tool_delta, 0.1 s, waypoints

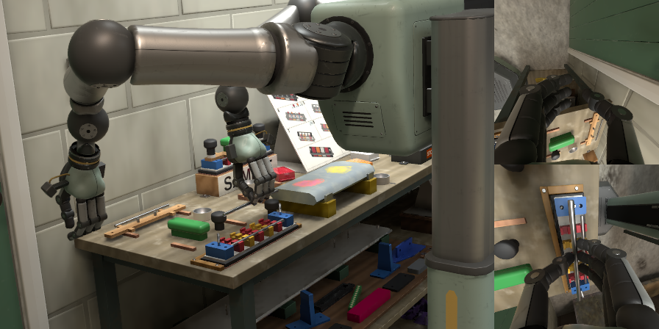R -9 480 1591, 18 97 -14, 76 -23 -61, 3, tips 0 -12 144, 23 9 147, 0 8 147, -23 8 147. L -376 455 1378, -27 94 23, -74 -35 57, 16, tips 0 17 145, 23 -16 146, 0 -16 147, -23 -16 146. Base. Camera 585, -2 25 97, 100 6 0

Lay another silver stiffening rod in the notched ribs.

R481507518505500500497t500510496i500495498m500494498r500495498 L500499499502500500501t500500500i500501500m500500500r500500500 B500500500
